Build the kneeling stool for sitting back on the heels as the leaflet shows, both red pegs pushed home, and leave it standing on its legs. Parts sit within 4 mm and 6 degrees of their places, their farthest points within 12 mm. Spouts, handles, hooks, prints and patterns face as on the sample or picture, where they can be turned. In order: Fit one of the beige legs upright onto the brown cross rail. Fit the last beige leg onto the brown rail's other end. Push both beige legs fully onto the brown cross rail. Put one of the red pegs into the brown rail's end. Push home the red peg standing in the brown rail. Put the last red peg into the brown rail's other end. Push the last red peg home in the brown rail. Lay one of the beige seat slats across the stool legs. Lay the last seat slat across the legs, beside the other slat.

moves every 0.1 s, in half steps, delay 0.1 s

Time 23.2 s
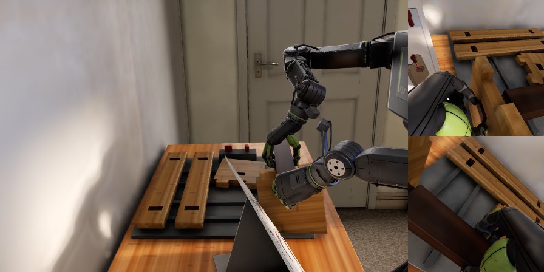C519 R551612513514599499401514506048t514515624i520578625m504578625r487577621l472574609e577548588 L546611465516574566599486491019t512476623i514428624m506456569r490460561l479461556e619562380

Lt503501501i501502501r500499499l500499499
Li501502501m500500501r500499500l500499500
Lt503500501r500499502l500500501
R501496494 L506498511i501501500m500500503r500500502l500500502
R502506503491500502500 L506490505t504504501i501497500
R504516515484500502500m500488497l499500500 L506480498t504511501i501491500m500501503r500500502l501501502
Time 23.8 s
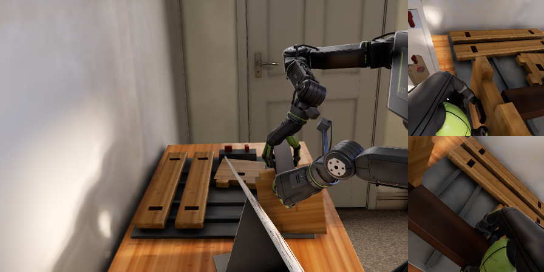C519 R550613513514599498401514505048t515515624i521578625m504578625r487577621l472574609e577549589 L546611465516573566599486491022t512479624i514426625m506457569r490459562l479460556e619562379

R504522525480500503500l501500500 L502472493t503515500i501487500m500500505r499500503l501501503
R503526528480502503500 L500474487t501512500i500489500
R503524523482502503500 L501484492r500500502l500500502
R502520516486502501500t501540487r500497500l500499500 Lr500500502
R502510509 Ll500500501
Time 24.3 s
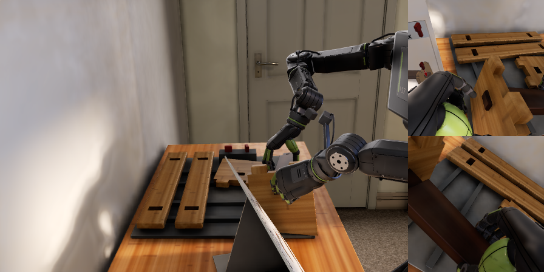C519 R551620518511598481401512503047t521516624i521580625m503577625r487575621l473574609e584557601 L547606463517573566599486490045t515494625i515412625m506457574r490459565l479461559e620560378

R502500503497500500500
Rt500539487i500476495m501489497r500496500
hold
Rt499539487l500501500
R503494500500494500500
R502490503500488500500t498539487
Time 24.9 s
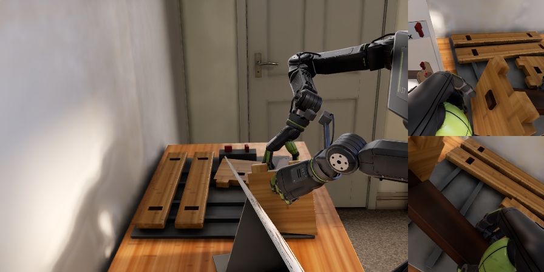C519 R551621518511597479401512503047t520516624i520580625m504577625r487574622l473574609e585557602 L547606463517573566599486490046t515495625i515412625m506457574r490459566l479461560e620560378

R502488503498486501500
R502490503497486500500t497539487r501495499l500499500e503486508
R502494503499486498500
R502496503500486500500
R502500503498488501500t497539487r500495499
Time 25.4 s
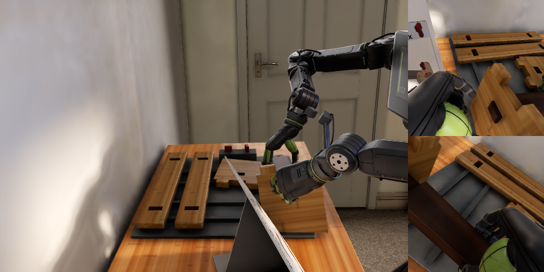C519 R551620518515597481401513490048t518516624i521579625m504577625r487575622l473573609e586554604 L547606463517573566599486490046t515495625i515412625m506457574r490459566l479461560e620560378

R501502502498490501500
R501502502
hold
hold
R502498503500502500500
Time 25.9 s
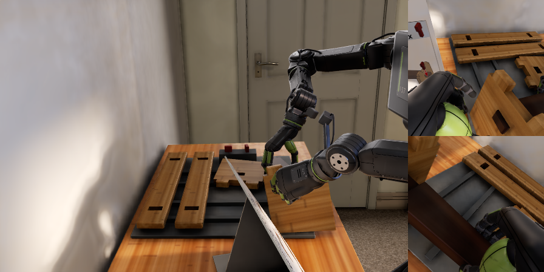C519 R551621518515597481402512484048t517516624i521579625m504578625r487575622l473573609e586554605 L547606463517573566599486490046t515495625i515412625m506457574r490459566l479461560e620560378

R502498503500506500500
R501498502498506501500
R503498500498506501500
hold
hold
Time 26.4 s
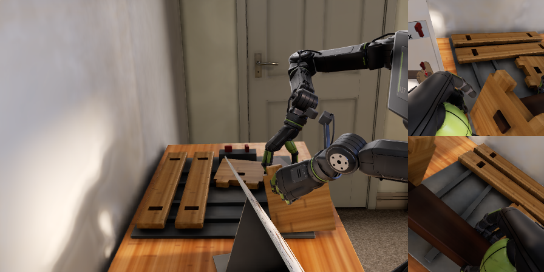C519 R551621519514597480401512489048t515515624i521579626m504578625r487576622l473574609e586555604 L547606463517573566599486490046t515495625i515412625m506457574r490459566l479461560e620560378

R501500502t499531493i500483497m501491498r501496499
R501498502t499511499i500494500m500497500r500499500
Rt500499500i500501500m500501500r500501500l500501500
R501494502t500497500i500503500m500503500r500503500l500504500
R498476507t500496500i500505500m500505500r500505500l500506500
R490454513501500502500t500486499i500515499m500515499r500514500l500516500
R465450519505506504500t500489500i500511500m500510500e496466501
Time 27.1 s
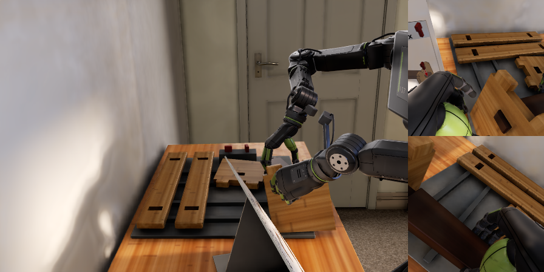C519 R550616520513597481401512489062t515508624i521586626m504585625r487583622l473582609e587552605 L547606463517573566599486490046t515495625i515412625m506457574r490459566l479461560e620560378

R437462523511512504500t500494500i500505500e486466485
R413480524516518505500i500498500l500503499e477476467
R398496525519522508500t500502500r501500500e472486453
R398512525520522510500
R404522523519520508500
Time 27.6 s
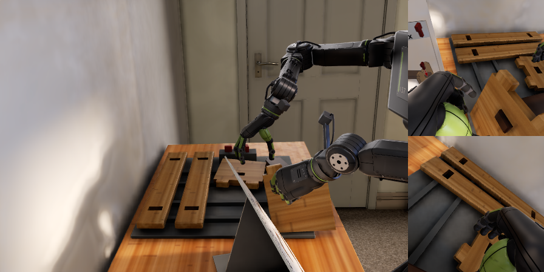C519 R526612527506600494400507507073t514503624i521590625m504591625r488591622l473591608e581547597 L546606463517573566599486490046t515495625i515412625m506457574r490459566l479461560e620560378

R411534522516518508500
R419542522514516509500
R436538518513514508500e483520445
R455530514509510506500e489512458
R476514508
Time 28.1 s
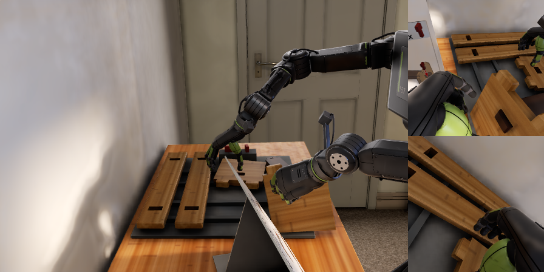C519 R505622533501600506402500522073t514503624i521590625m504591625r488591622l473591609e575552583 L546606463517573566599486490046t515495625i515412625m506457574r490459566l479461560e620560378

R495504504501502502500
hold
hold
hold
hold
Ri500501500m500499500
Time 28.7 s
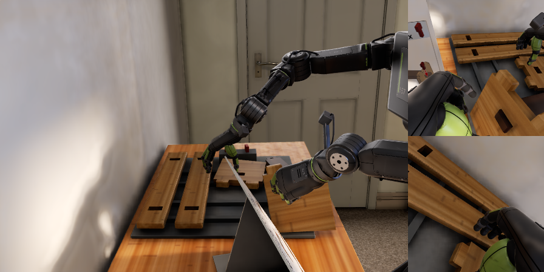C519 R505622533501600507403499523073t514503624i521590625m504591625r488591622l473591609e575552582 L547606463517573566599486490046t515495625i515412625m506457574r490459566l479461560e620560378

Rt501497500i499505500m500487497r500493499l500499500
Rt501491500i497510500m501465482r500471491l502482502
Rt500487499i495512499m502459463r501452467l506456490
Rt500488498i495510498m502469454r502459452l507450464
Rt500493499r501480457l503469454
Ri499502499l500493465
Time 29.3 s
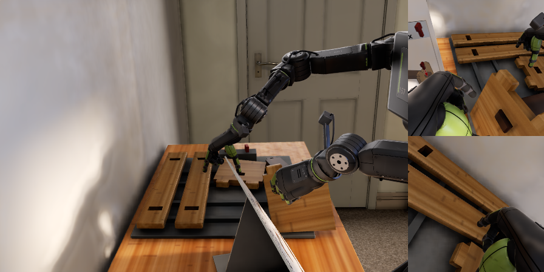C519 R505622533501600507403499523070t515490623i515604624m506545583r489541582l479539587e575552582 L547606463517573566599486490046t515495625i515412625m506457574r490459566l479461560e620560378

Rm500499496r501500492
Rl501500496
Rr501500498l501499497
Rt500513502i500486502l501500497
Rt500516502i500482502r500500499l500501497
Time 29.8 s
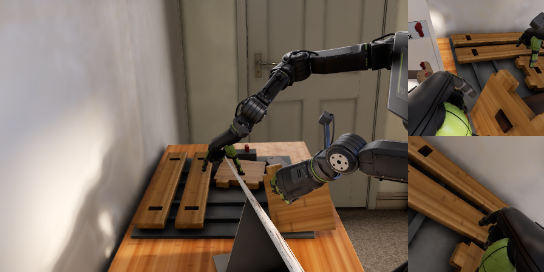C519 R505622533501600507403499523071t515488623i515605624m506543574r490540567l479538562e575552582 L547606463517573566599486490046t515495625i515412625m506457574r490459566l479461560e620560378

R501500502t500515501i500484501
R502504503t500510500i500488500
R504506502t500509499i500495500
R504506502t500504500i500495500
R504506502t500504500
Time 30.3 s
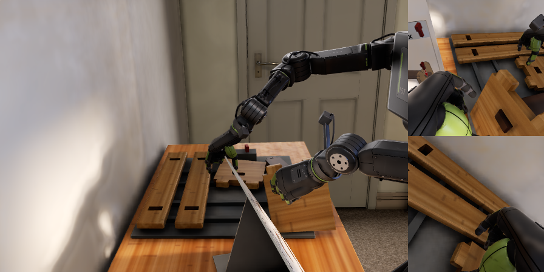C519 R505624533501600507403499523039t515509625i515583625m506543574r490540566l479539560e575553582 L547606463517573566599486490046t515495625i515412625m506457574r490459566l479461560e620560378

R504506502i500496500
R504506502t500499500i500499500
R506508501t500504500i500495500
R507508502t500499500i500501500
R504504502t500502500
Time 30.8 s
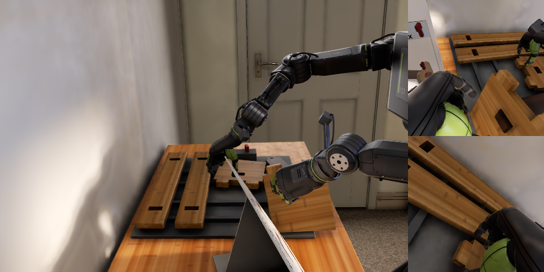C519 R505626533501600507403499523034t515512625i515578625m506543574r490540566l479539560e576555582 L547606463517573566599486490046t515495625i515412625m506457574r490459566l479461560e620560378

R502502503
R502502503
R502506503
R502516503
R502526503
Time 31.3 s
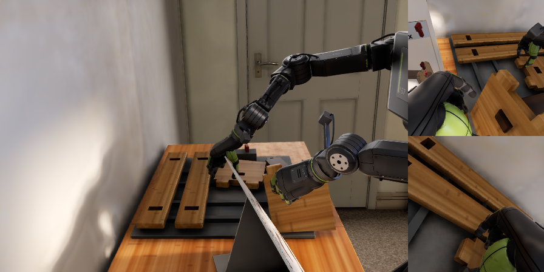C519 R506628534501600507403499523035t515512625i515581625m506543574r490540566l479539560e576556582 L547606463517573566599486490046t515495625i515412625m506457574r490459566l479461560e620560378

R502530503
R502524503
R504512502
hold
hold
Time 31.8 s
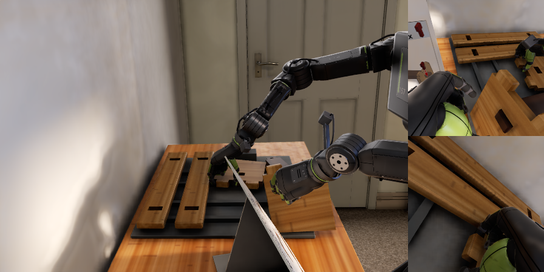C519 R506634534501600507403499523035t515512625i515581625m506543574r490540566l479539560e576559581 L547606463517573566599486490046t515495625i515412625m506457574r490459566l479461560e620560378

R498496504t500502500i500498500
R494494505t500505500i500495500
Ri500495500
Rt500505500i500495500
Rt500504500i500495500
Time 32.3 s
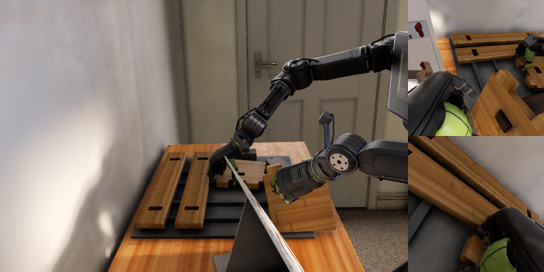C519 R505634534501600507403499523028t515517625i515576625m506543574r490540566l479539560e576559581 L547606463517573566599486490046t515495625i515412625m506457574r490459566l479461560e620560378

Rt500504500i500495500
Rt500505500i500495500
Rt500505500i500499500
Rt500509498i501491498m500500499r500500499l500500499
Rt501517496i502482496m500500497r500500497l500500497
Rt501524493i503474492l501500497
Rm500500497r500500497
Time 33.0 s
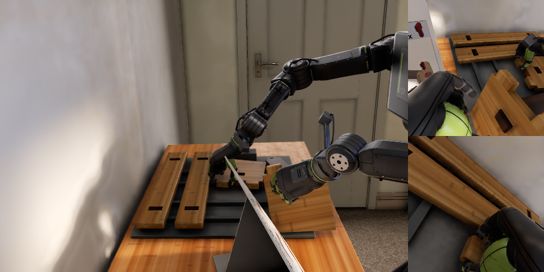C519 R505634534501600507403499523020t515522624i515571625m506543572r490540563l479539557e576559581 L547606463517573566599486490046t515495625i515412625m506457574r490459566l479461560e620560378

Rt502525493i504475492m500500497r500500497l501501498
R502494503i504475492m500500497l501500498
R506474511495500504500m500500497r500500497l500500498
R509450518493500508500m500500497r500500497l500500498e506474538
R512432529490500510500e511460554
R515422536488502511500m500500497r500501498l500501498
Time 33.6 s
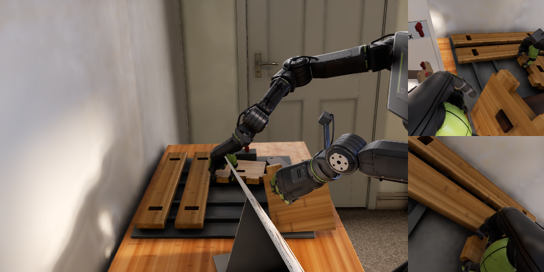C519 R506627536497600503403496523020t516522624i516571625m506544567r491540559l479540554e578554589 L546606463517573566599486490046t515495625i515412625m506457574r490459566l479461560e621560378

R518422544487502510500
R519424548487502510500
R521432557489504508500m500501498r499501498l500501499
R523438563490504507500
R526446568490504507500e547474565
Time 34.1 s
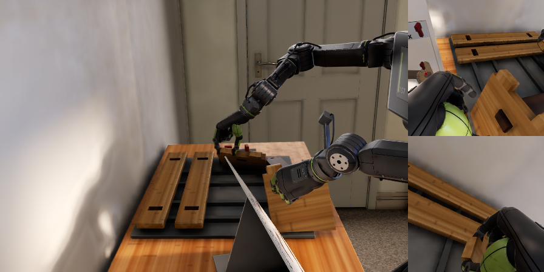C519 R511608549487599492404489526021t516522625i516571625m506544564r490541557l479541552e588546609 L547606463517573566599486490046t515495625i515412625m506457574r490459566l479461560e621560378

R529452571489504508500m500501499r500502499l500501499
R532450569487496510500
R536446563488484511500
R540434550488470517500
R542428536489460521500
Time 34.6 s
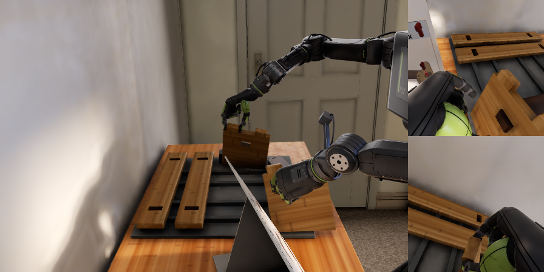C519 R519593566478596480404482521021t516522625i515571625m506545562r490543556l478542551e610542628 L547606463517573566599486490046t515495625i515412625m506457574r490459566l479461560e620560378

R541432524492452519500
R538444517496448515500e567478529
R529458508498448511500e542478516
R521472501502452509500
R520482497506454508500 L502500499
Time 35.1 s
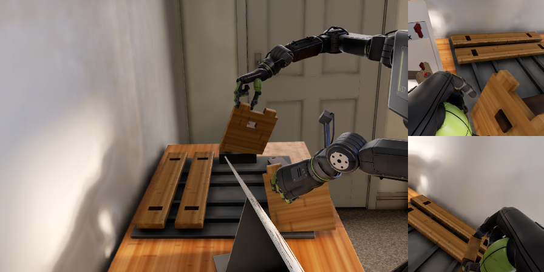C519 R529579571478591464409467475021t515522625i515571625m506545562r490543556l478542551e626539635 L547606463517573566599486490046t515495625i515412625m506457574r490459566l479461560e620560378

R522482496508450507500e497512500 L502482499
R525484493509444506500e488518497 L502462496
R530484493510438507500e474518492 L503446498
R534484495510430507500e468512487 L502424503496500501500
R539488498509424508500e458508484 L503414520489500498500
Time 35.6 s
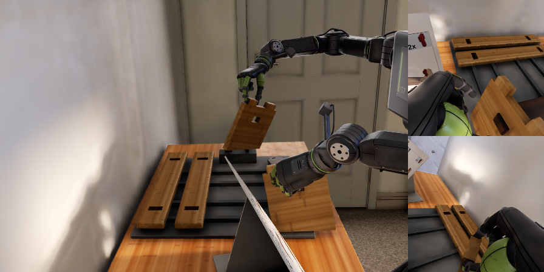C519 R536576570490593464433467433021t516522625i515571625m506545562r490543556l478542551e622542634 L547597463517573566599486490046t515495625i515412625m506457574r490459566l479461560e620556378

R544492505506420508500e455504481 L504426555474500499500
R548496514505418506500 L507450585463500501500
R551500521506416505500 L506470601457498503500
R555502523505416504500 L507482605457498503500e368478600
R555504523505418504500 L510488606454498502500
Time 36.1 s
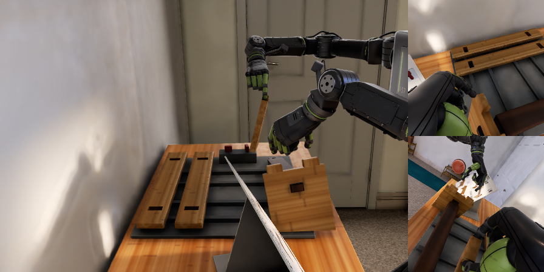C519 R549575573510595470501469405021t516522625i515571625m506545562r490543556l478542551e610544628 L548583481516590541599485495046t515495625i515412625m506457574r490459566l479461560e593553395

R553504523505420504500e454494469 L512496602456500501500
R547504522505424504500e461488472 L511508597461500502500
R537504519505432504500e462490473 L509520588468500501500
R526506515504442502500 L508530570478500501500
R518506511504450502500 L506536554486500501500
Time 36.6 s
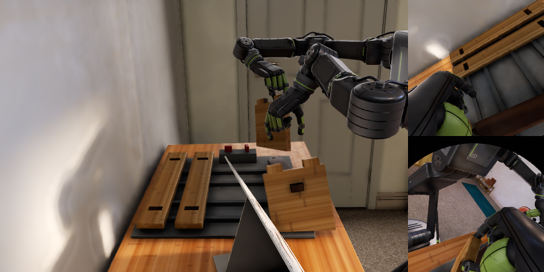C519 R561577579523596484563473427021t516522625i515571625m506545562r490543556l478542551e601543622 L550586507513599506599486501046t515495625i515412625m506457574r490459566l479461560e572546429

R517508510505454504500e478420474 L505542544490500500500
R514506512505452504500e476408465 L505550539
R513506518502450503500e477420460 L503558538498500501500
R513508518502448503500e480438460 L503566538
R513510518502446503500e485458466 L503566538
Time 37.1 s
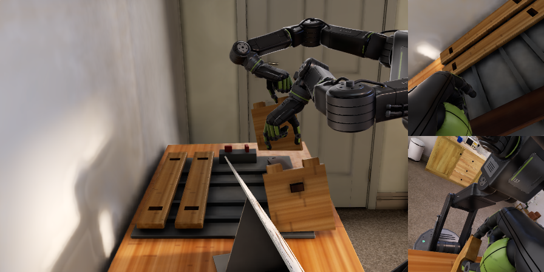C519 R565581584525597499592476467021t516522625i515571625m506545562r490543556l478542551e595523613 L551603520513599499599487503046t515495625i515412625m506457574r490459566l479461560e571553443

R514508515502454503500e489472476 L503558533
R510504510502466503500e494484485 L502544526
R505500504501482502500e496494491 L504522512
hold
L503498498
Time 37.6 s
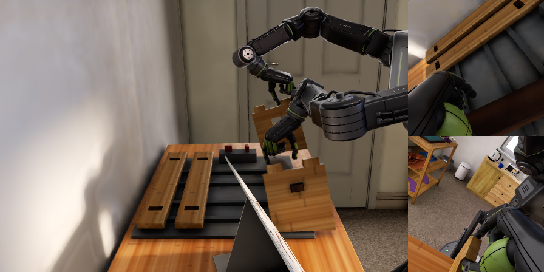C519 R566583587523597507597478492021t516522625i515571625m506545562r490543556l478542551e594519610 L551613526513599499599487503046t515495625i515412625m506457574r490459566l479461560e571559449

hold
R503496498
hold
R505496496 L502496496
R505496494 L501496494
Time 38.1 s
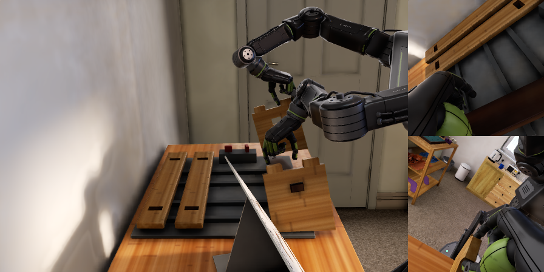C519 R566583587523597507597478492021t516522625i515571625m506545562r490543556l478542551e594519610 L551613525513599500599487503046t515495625i515412625m506457574r490459566l479461560e571559449

hold
hold
hold
L503500498
L507514500500502500500
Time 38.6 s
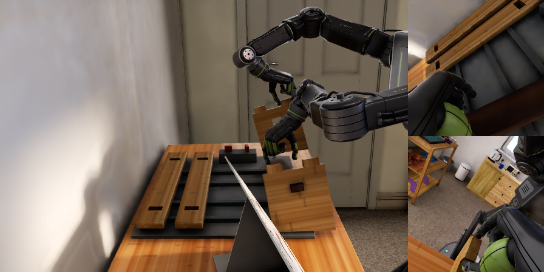C519 R567583587523597507597478492021t516522625i515571625m506545562r490543556l478542551e594519610 L551613525513599500599487503046t515495625i515412625m506457574r490459566l479461560e571559448

L512528499500504497500
L510532497
L508530497
L508528497
L509524498
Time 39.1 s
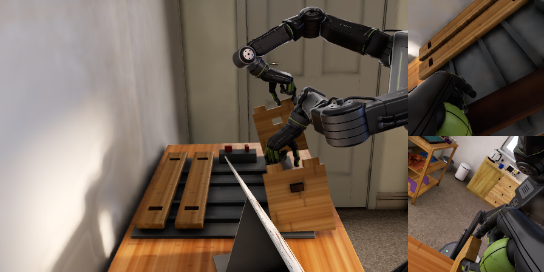C519 R567583587523597507597478492021t516522625i515571625m506545562r490543556l478542551e594519610 L553620525514599499599486501046t515495625i515412625m506457574r490459566l479461560e572563448

L506512498
hold
hold
L502498499
Lt500495500i500506500
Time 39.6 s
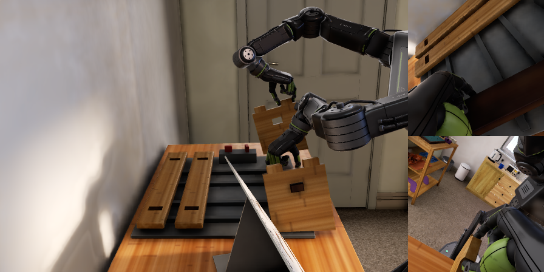C519 R567583587523597507597478492021t516522625i515571625m506545562r490543556l478542551e594519610 L554623525514599499599486501046t515495625i515412625m506457574r490459566l479461560e572564448

R503496500 Lt500497500i500503500
R504496502501500502500 L500498497t500485499i501516499m500500498r500500498l500500498
R505498504501498502500 Lt500497500i500505500m499500500r500501500l501500500
R506500508503498500500 Lt500497500i500505500m500500501
R508500511504498502500 Lt501492499i501510499m500500501
